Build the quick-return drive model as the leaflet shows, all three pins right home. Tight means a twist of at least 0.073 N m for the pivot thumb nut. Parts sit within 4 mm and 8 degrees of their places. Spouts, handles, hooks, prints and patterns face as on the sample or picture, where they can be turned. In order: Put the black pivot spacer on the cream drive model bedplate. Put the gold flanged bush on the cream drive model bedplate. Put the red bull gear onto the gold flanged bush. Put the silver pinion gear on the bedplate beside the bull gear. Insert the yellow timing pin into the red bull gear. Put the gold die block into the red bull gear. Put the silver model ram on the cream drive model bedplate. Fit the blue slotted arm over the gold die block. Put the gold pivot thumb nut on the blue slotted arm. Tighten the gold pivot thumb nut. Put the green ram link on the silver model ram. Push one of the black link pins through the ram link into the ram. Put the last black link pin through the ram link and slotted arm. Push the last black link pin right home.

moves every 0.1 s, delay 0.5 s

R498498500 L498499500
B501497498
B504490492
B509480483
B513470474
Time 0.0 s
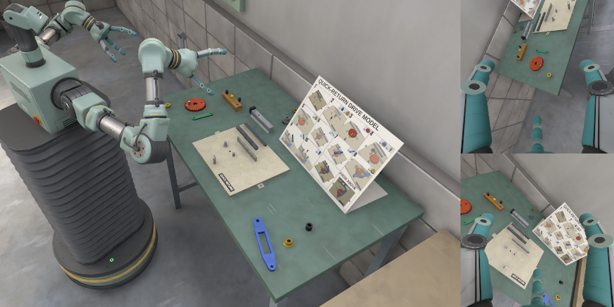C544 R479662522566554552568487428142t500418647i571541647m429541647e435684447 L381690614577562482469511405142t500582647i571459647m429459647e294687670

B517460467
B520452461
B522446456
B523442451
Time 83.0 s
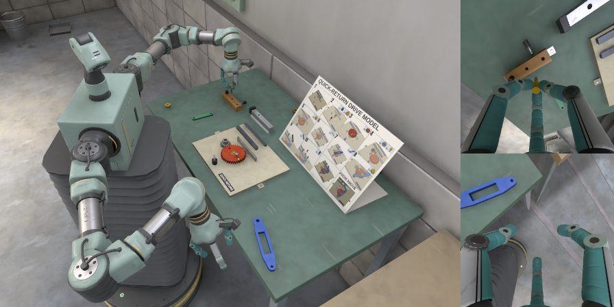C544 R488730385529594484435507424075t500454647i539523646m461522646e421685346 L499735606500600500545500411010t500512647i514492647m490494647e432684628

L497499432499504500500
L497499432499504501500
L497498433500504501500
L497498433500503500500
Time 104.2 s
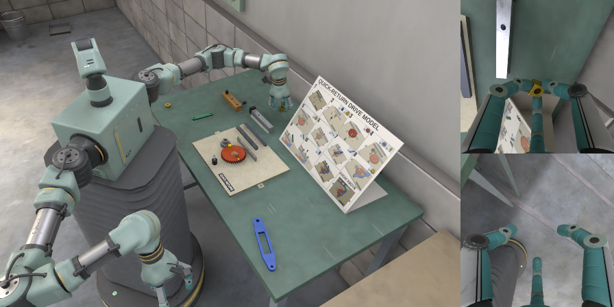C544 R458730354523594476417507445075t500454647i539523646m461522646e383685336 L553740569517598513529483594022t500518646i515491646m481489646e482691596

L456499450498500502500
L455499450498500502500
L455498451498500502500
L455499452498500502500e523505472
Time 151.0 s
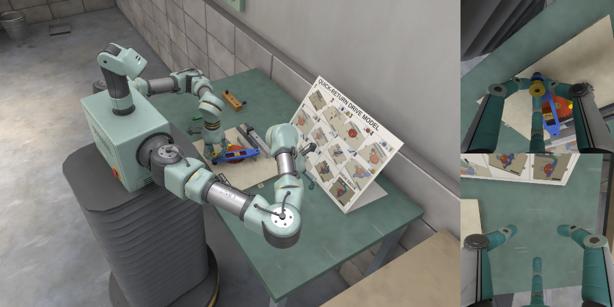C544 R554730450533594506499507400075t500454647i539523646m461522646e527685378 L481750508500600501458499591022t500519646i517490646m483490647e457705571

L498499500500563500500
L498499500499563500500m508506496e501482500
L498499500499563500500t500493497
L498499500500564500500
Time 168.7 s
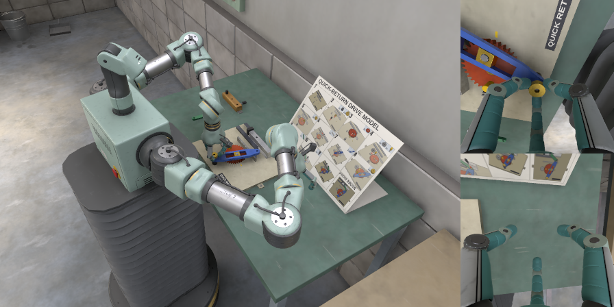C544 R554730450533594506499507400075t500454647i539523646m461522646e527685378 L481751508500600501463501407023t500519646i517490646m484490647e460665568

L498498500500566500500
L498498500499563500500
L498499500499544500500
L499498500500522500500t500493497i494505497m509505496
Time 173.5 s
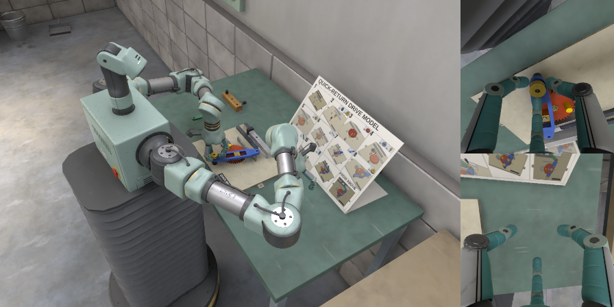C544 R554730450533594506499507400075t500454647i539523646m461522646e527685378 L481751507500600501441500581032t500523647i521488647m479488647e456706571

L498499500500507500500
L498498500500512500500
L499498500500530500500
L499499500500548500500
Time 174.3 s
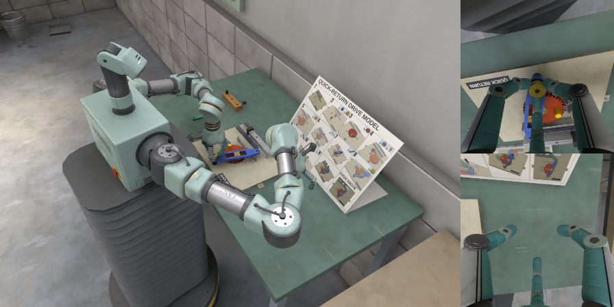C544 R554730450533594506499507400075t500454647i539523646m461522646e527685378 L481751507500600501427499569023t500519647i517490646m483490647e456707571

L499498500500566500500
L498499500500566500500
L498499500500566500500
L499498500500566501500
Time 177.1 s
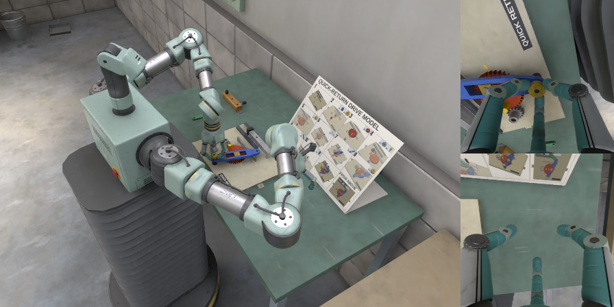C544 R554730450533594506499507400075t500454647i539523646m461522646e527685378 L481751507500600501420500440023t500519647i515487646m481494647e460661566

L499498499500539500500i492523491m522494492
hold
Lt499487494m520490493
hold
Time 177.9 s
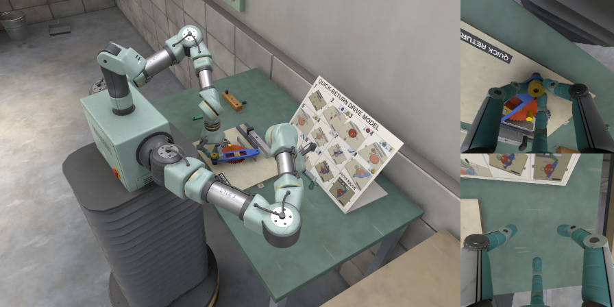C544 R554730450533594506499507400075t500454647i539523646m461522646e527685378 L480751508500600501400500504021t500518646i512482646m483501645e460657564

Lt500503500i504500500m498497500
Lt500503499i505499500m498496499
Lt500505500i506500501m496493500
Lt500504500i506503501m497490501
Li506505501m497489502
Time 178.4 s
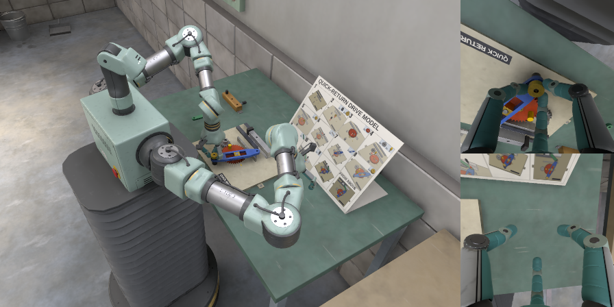C544 R554730450533594506499507400075t500454647i539523646m461522646e527685378 L480751508500600501400500505024t500519646i510481645m481502645e460657564

Li504505500m501491501
Li503503500
hold
Li501501500
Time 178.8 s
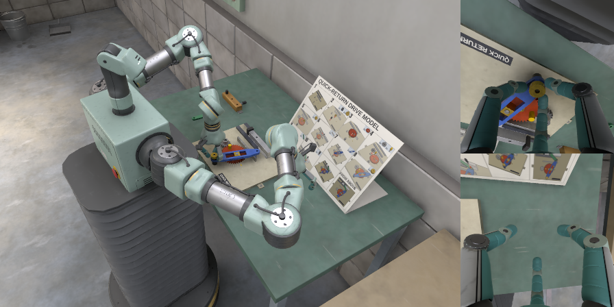C544 R554730450533594506499507400075t500454647i539523646m461522646e527685378 L480751507500600501400500506030t500523646i515481646m477500645e460657564

hold
hold
L498490500
L498480500
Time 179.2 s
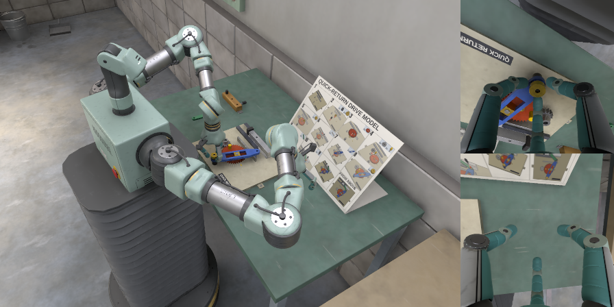C544 R554730450533594506499507400075t500454647i539523646m461522646e527685378 L481751507500600501400500506035t500525646i521487646m477487646e460656564

L499469500
L499465500
L499467500
L498473500
L498484500
hold
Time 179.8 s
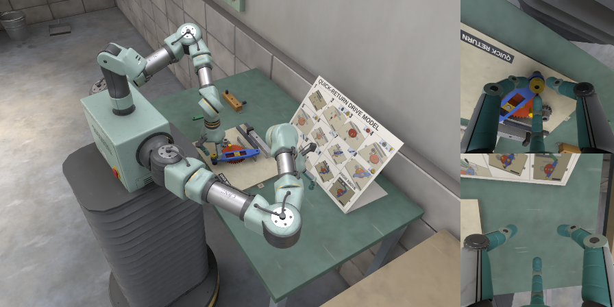C544 R554730450533594506499507400075t500454647i539523646m461522646e527685378 L481748508500600501400500506035t500525646i522487646m478487646e459654564

hold
hold
Lt500503501i503499501m498499501
Lt500516505i514492504m486492504
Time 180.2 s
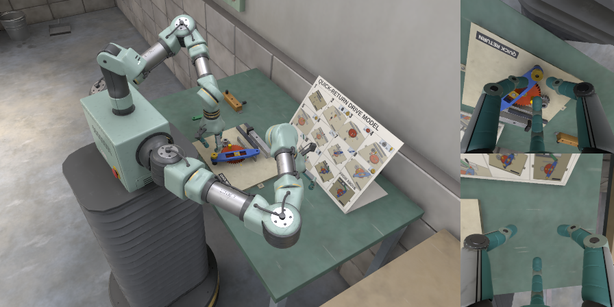C544 R554730450533594506499507400075t500454647i539523646m461522646e527685378 L481737507500600501400500506035t500525646i522487646m478487646e455647564

Lt500535505i532482504m469482504
Lt500546501i542476500m459476500
Lt500539496i537479496m464479496
Lt500524495m477487495
Lt500513496
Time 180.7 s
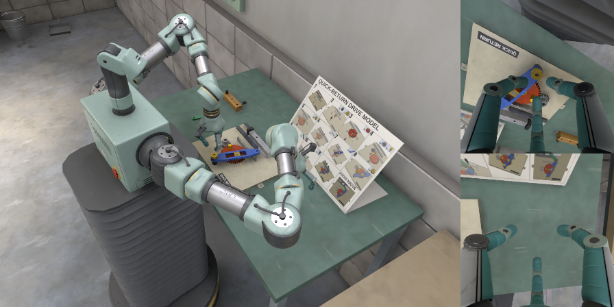C544 R554730450533594506499507400075t500454647i539523646m461522646e527685378 L481736507500600501400500506037t500527647i523487647m477487647e455646565

hold
hold
Lt500499500
L498494503499499499500t500486500i493504500m507504500
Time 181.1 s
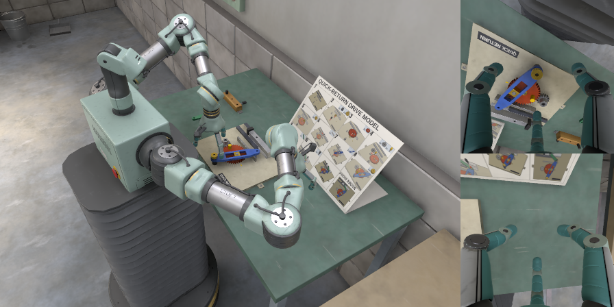C544 R554730450533594506499507400075t500454647i539523646m461522646e527685378 L481736507500600501400500506125t500571650i561465650m439465650e455646565

L497487507499496499500i489506500m511506500
L495485514499491497500t500488500m510506500
L493489522500485496500t500493500i491505500m509505500
L492495528500480494500t500494500i490505500m510505500
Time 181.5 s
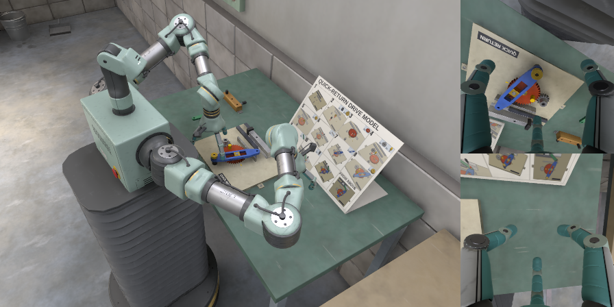C544 R554730450533594506499507400075t500454647i539523646m461522646e527685378 L481736507500600501400500506142t500584646i571459647m429459647e455646565

L492499531499478494500t500495500i490506500m510505500
L491499531499478493500t500495500i490506500m510505500
L491499532499478494500t500494500i490506500m509506500
L491499531499477494500t500493500i490506500m510506500
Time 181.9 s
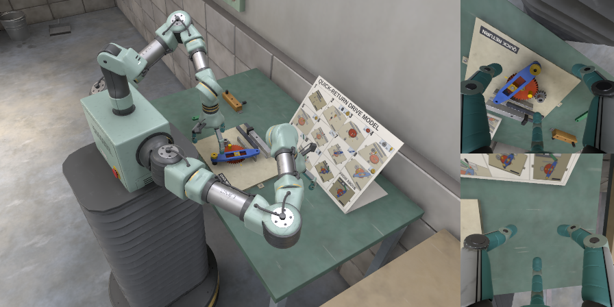C544 R554730450533594506499507400075t500454647i539523646m461522646e527685378 L480732510502600500400502499122t500569647i560465647m440465647e452644567

L491499531499477494500t500492500i490506499m510506500
L491499532499478494500t500492500i490506495m510506496
L491499532500478495500t500491500i490506491m510506491
L491499532499478495500t500492500i488506487m511506487
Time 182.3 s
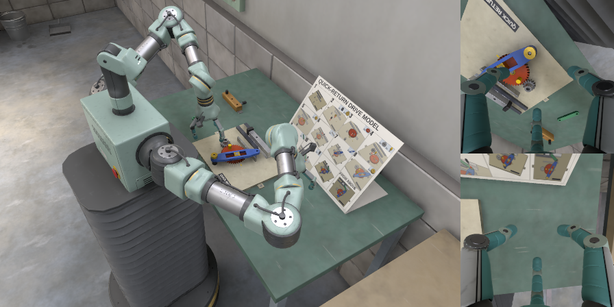C544 R554730450533594506499507400075t500454647i539523646m461522646e527685378 L478732521509600501404509473101t500562647i549472647m451471647e443644576

L491499532499477496500t500489495i496502494m508505489
L491499532499477496500t500488491i497502494m503502494
L492499532499477497500t500488489i498501498m502501498
L491499532499477497500t500490492i498501498m501501499
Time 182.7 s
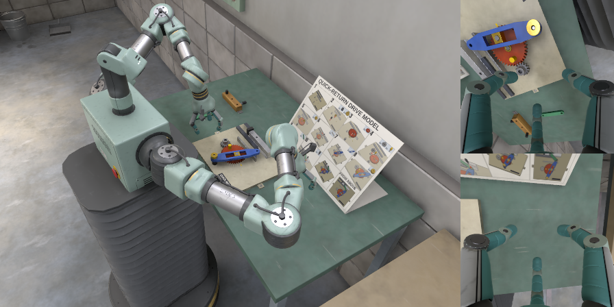C544 R554730450533594506499507400075t500454647i539523646m461522646e527685378 L476732531515599502415514450079t500554647i538478645m461478646e433645585

L491499532498477497500t500494500i495503497m506503497
L492499532498478497500t500501500i499500499m500500499
L492499532498478498500t500500497m499499501
L492499532498477499500t500499498i499501500m500500501
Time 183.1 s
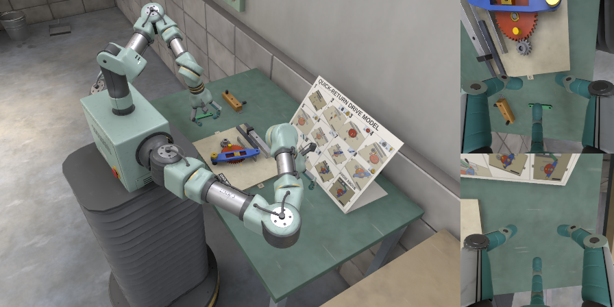C544 R554730450533594506499507400075t500454647i539523646m461522646e527685378 L473732544520598506435518426053t500539641i529483634m472484633e423647591

L492499532497477500500t500496499i494504498m506503498
L492499532496478501500t500499498i501500500m499500500
L492499532496478502500t500500498
L492499531495478503500
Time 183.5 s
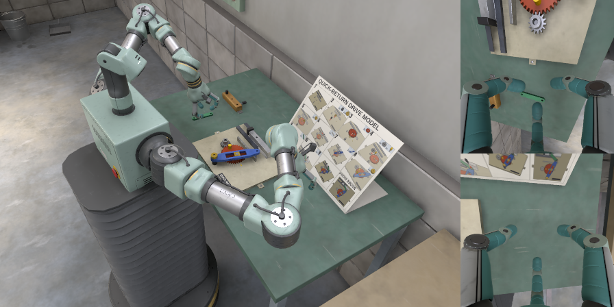C544 R554730450533594506499507400075t500454647i539523646m461522646e527685377 L471732554521597509456518412043t500532637i525485632m476486631e413649597

L492499531495478503500i502499501
L493499531494478504500
L493499531494478504500
L493500531494479504500
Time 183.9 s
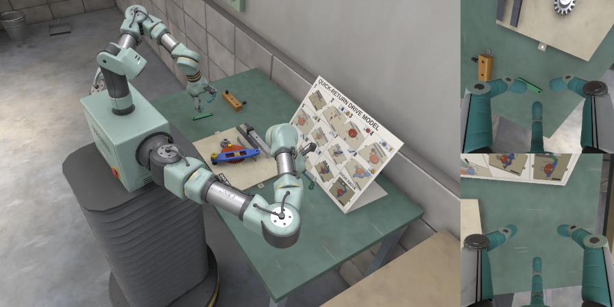C544 R554730450533594506499507400075t500454647i539523646m461522646e527685377 L468732567518598511485513402040t500530634i523486631m476486631e405652600

L493502530495480504500
L494507525495483504500
L495515519496487503500
L496524511497491503500
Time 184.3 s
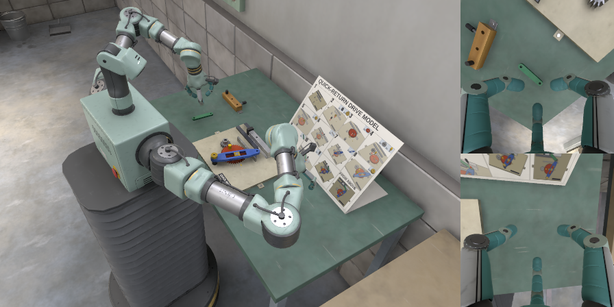C544 R554730450533594506499507400075t500454647i539523646m461522646e527685377 L466732578511599508512507401045t500531633i526485632m473485632e398655602

L498533506
L499538502
L499540500500500501500
L499539499499500501500
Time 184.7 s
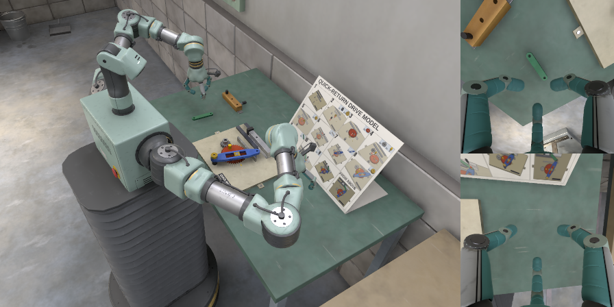C544 R554730450533594506499507400075t500454647i539523646m461522646e527685377 L464733588505600504533502406045t500531633i527485632m473485632e395657603

L499536499499500501500e512519502
L499527500e509513501
L499514500
L499504500500500500500
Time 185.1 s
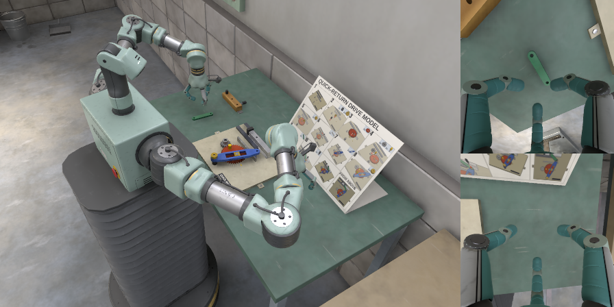C544 R554730450533594506499507400075t500454647i539523646m461522646e527685377 L463744591502600501540500408045t500531633i527485632m473485632e397664605

hold
hold
hold
hold
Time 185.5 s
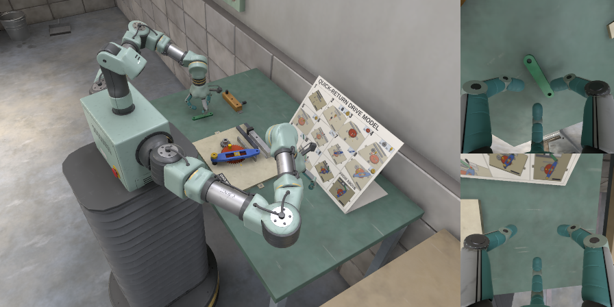C544 R554730450533594506499507400075t500454647i539523646m461522646e527685377 L463758591500600500540500408045t500531633i527485632m473485632e400670606

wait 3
L498509498500501500500
L498518497
L498523498500501500500
L499521499
L498514500
hold
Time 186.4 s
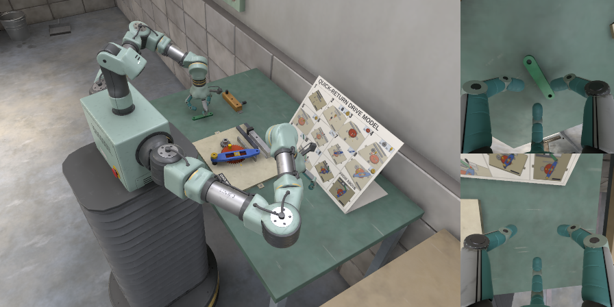C544 R554730450533594506499507400075t500454647i539523646m461522646e527685377 L463758591500600500540500408045t500531633i527485632m473485632e401671606

hold
Lt500497500i497502500m504502500
Lt500490500i490506500m510505500
Lt500490500m510505500
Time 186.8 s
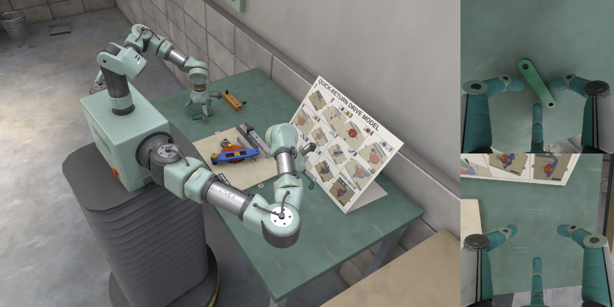C544 R554730450533594506499507400075t500454647i539523646m461522646e527685377 L463765590500600500539500408045t500531633i527485632m473485632e402675606

Lt500499500i499500500m501500500
Lt500499498i498501498m502501498
Lt500498498
Lt500496499i497502498m503502498
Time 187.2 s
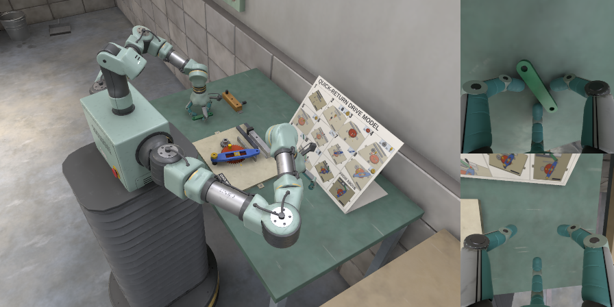C544 R554730450533594506499507400075t500454647i539523646m461522646e527685377 L463767590500600500539500408044t500531633i526485632m473485632e402676606

Li497502499m503502499
Lt500497499
hold
Lt500497499m502502499
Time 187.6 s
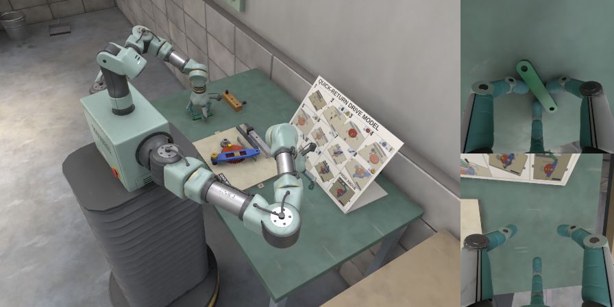C544 R554730450533594506499507400075t500454647i539523646m461522646e527685377 L463767590500600500539500408031t500524632i520488632m480488632e402676606

Li498502499
L499496499t500496499m502503499
L499484499
L500470499
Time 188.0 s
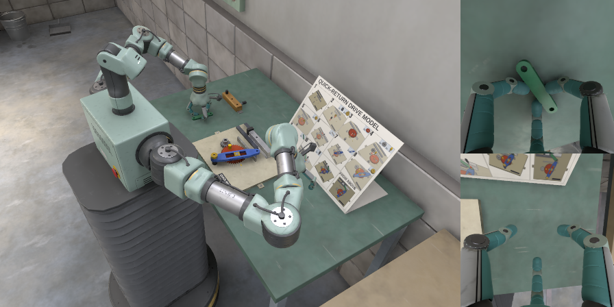C544 R554730450533594506499507400075t500454647i539523646m461522646e527685377 L463767590500600500539500408027t500522632i518489631m482489631e402676606

L501455498
L503448495500498500500
L511454487500493500500
L521467477500488500500
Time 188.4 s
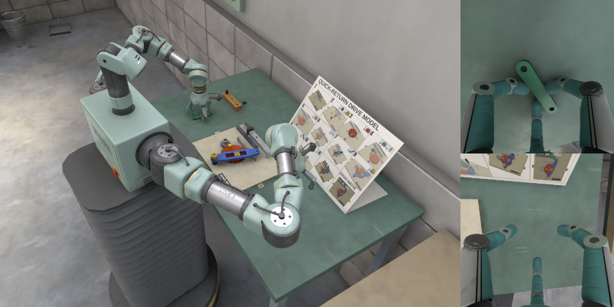C544 R554730450533594506499507400075t500454647i539523646m461522646e527685377 L463767590500600500539500408027t500522632i518489631m482489631e402676606

L531483467500483501500
L538492461500480501500
L541498457500478500500
L541499456500477500500e554502481
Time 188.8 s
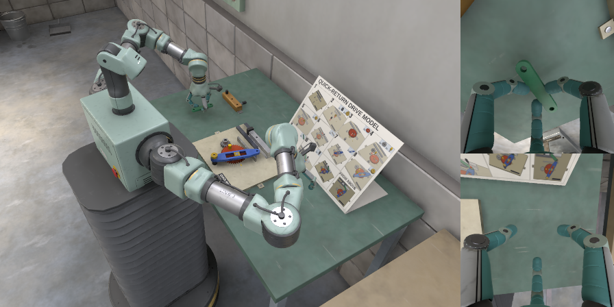C544 R554730450533594506499507400075t500454647i539523646m461522646e527685377 L464754589500600500540500408027t500522632i518488631m482489632e400669605

L541499455500477499500
L541499456500477499500
L540499456500477500500
L540498457500477500500
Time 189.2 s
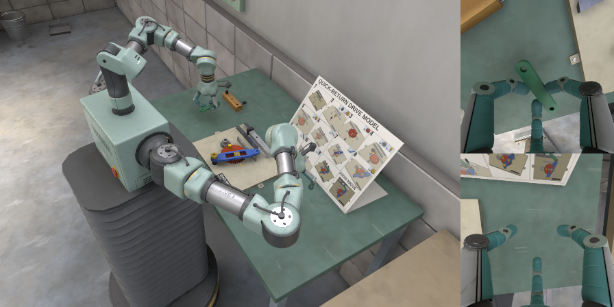C544 R554730450533594506499507400075t500454647i539523646m461522646e527685377 L475746578499600500559501419027t500522632i518488631m482489632e411664602

L541499456500478500500
L541499457500478499500
L541499456500478499500
L540498457500477499500
